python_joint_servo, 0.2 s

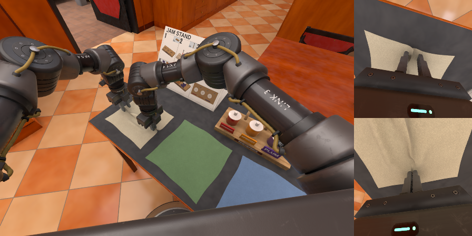R joints 92 -12 -115 71 -67 10 128, 515 55 13, 1 0 -100, 73 -68 1, 2. L joints 94 7 -131 54 -57 27 -170, 659 194 13, 0 0 -100, 73 -68 0, 24. Torso joints 656. Base. Head -7 53. Camera 123 -9 584, 60 -7 -79, -12 -99 0
right.servo_j([1.610, -0.217, -2.004, 1.232, -1.163, 0.172, 2.229])
right.gripper.move(0.002)
left.servo_j([1.646, 0.117, -2.295, 0.945, -0.998, 0.463, -2.958])
left.gripper.move(0.024)
torso.move(0.656)
base.move(0.000, 0.000, 0.000)
head.move(-0.121, 0.919)

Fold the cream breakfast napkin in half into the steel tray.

right.servo_j([1.608, -0.218, -2.007, 1.227, -1.163, 0.175, 2.226])
right.gripper.move(0.003)
left.servo_j([1.642, 0.116, -2.297, 0.940, -0.995, 0.464, -2.960])
left.gripper.move(0.018)
